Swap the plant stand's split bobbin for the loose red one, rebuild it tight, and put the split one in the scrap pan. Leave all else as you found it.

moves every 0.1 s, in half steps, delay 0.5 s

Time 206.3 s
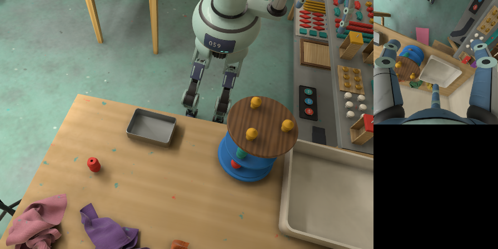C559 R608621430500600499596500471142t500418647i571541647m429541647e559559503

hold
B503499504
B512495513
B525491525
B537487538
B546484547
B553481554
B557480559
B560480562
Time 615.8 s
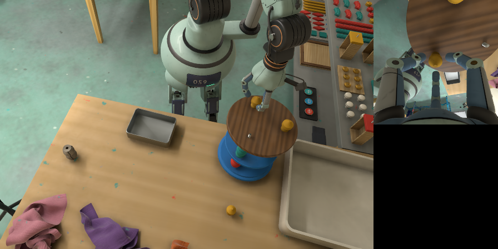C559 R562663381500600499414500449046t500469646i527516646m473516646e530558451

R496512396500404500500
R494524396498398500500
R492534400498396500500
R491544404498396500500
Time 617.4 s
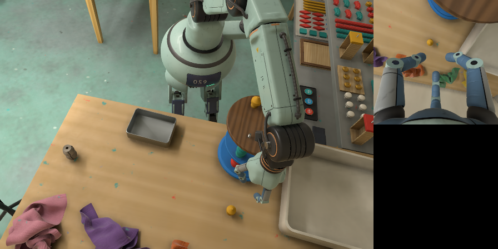C559 R554685316500600500592500462046t500469646i527516646m473516646e538596395

R494568503
R498546502
R500522500
R500508500
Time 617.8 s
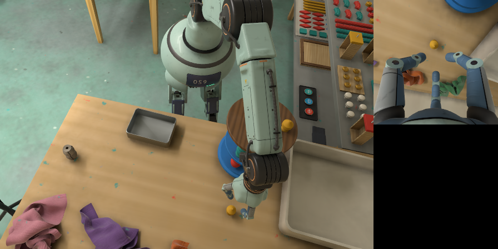C559 R549708313500600499593500463046t500469646i527516646m473516646e537606388

hold
hold
R502520502
R504542503
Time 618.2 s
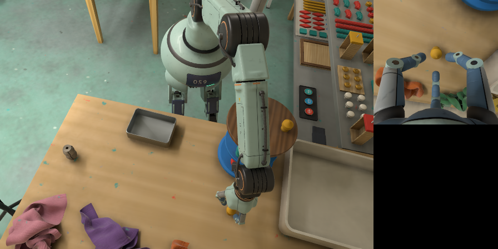C559 R548721313500600499593500463046t500469646i527516646m473516646e537612386

R502546500
R500540500
R500522500
R500508500
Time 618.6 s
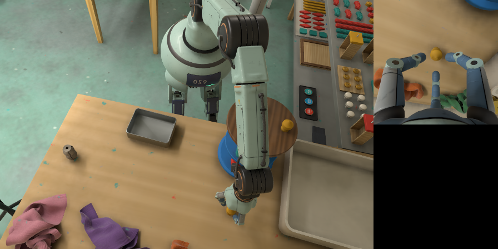C559 R548723313500600499593499463046t500469646i527516646m473516646e538613385

hold
hold
Rt500511500i491495500m509494500
Rt500502499i497498499m503498499
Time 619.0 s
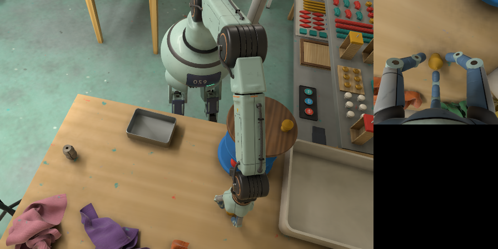C559 R549732313500600499593500463046t500469646i527516646m473516646e538618383

Rt500503500i498499500m503498500
Rt500504500i497498500m504498500
Rt500503501i497498501m503498501
Rt500504500m504498500
Rt500501500m501500500
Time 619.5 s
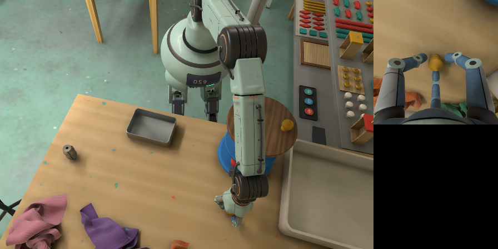C559 R549732313500600499593499463035t500475646i522513646m478513646e538618383

Rt500503499i496498498m504498498
Rt500506497i492495496m508495496
Rt500508497i489494495m511493495
Rt500508497i490495496
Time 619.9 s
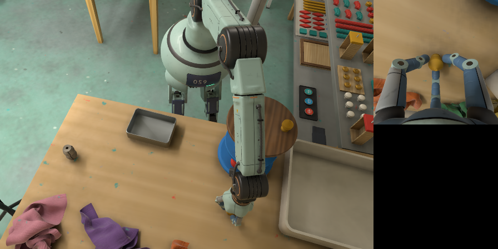C559 R549732313500600499593499463031t500477647i520512647m480511647e538618383

Rt500505498i494497497m506496497
hold
hold
Ri495497498
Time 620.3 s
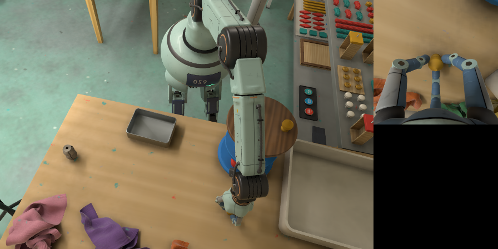C559 R549732313500600499593499463027t500478646i519511646m482511646e538618383

hold
hold
R500476500500496502500
R500448500500488502500
R501420504500474500500
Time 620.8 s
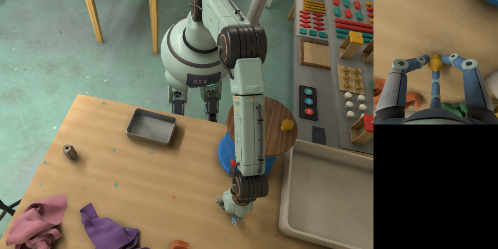C559 R549732313500600499593499463027t500478646i519511646m481511646e538618383

R501404506500458500500
R501396508500446500500
R502396514502440500500t500506498i493496497m507495497
R503396519502438500500i492496497m508494497
